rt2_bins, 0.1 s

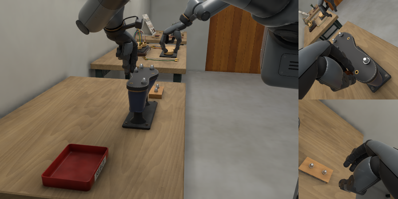R 515 -383 210, 0 0 -100, 99 13 0, 29, tips 17 24 124, 26 69 125, 6 69 125, -13 40 67. L 524 67 213, 0 0 -100, -6 100 0, 9, tips 18 -34 124, 24 -58 125, 6 -61 124, -14 -42 56. Base. Camera 164 837 416, 33 -88 -34, -93 -36 2

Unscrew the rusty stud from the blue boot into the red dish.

0 130 132 122 128 128 156 177 128 128 128 128 128 128 128 128 128 128 128 128 129 146 127 128 128 128 255 128 127 127 128 128 128 128 128 128 128 128 128 128 128 128
